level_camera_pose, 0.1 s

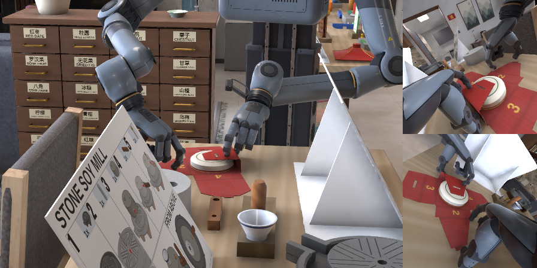R -97 538 1422, -4 100 -1, 89 3 -46, 40, tips 18 10 114, 28 88 116, 6 44 75, -13 40 67. L 81 531 1478, -26 94 -21, 19 27 94, 37, tips 17 -10 113, 27 -82 115, 6 -44 75, -13 -40 67. Base. Camera 555, 0 31 95, 100 -1 0
R476635606496600499589503454040t500500500i500500500m500500500r500500500 L520633619474594479519527594037t500500500i500500500m500500500r500500500 B500500500

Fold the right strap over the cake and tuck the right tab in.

R474636605497600498589502454037i500496499 L520634619475594479519526595036i500501501
